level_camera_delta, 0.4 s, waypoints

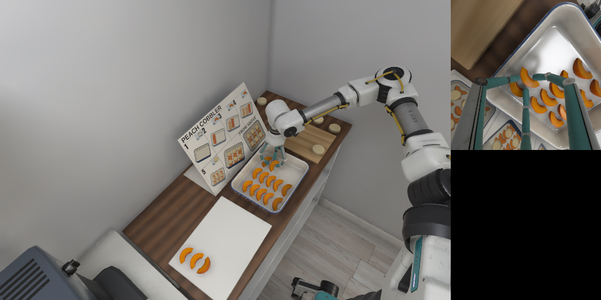R 142 958 713, 0 100 0, -39 0 -92, 32, tips 0 -22 199, 21 12 199, -19 11 199. Base. Camera 989, -6 77 64, 100 7 0

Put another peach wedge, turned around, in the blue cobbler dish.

R448441419500547499501t500499500i499500500m499501500 B500500500
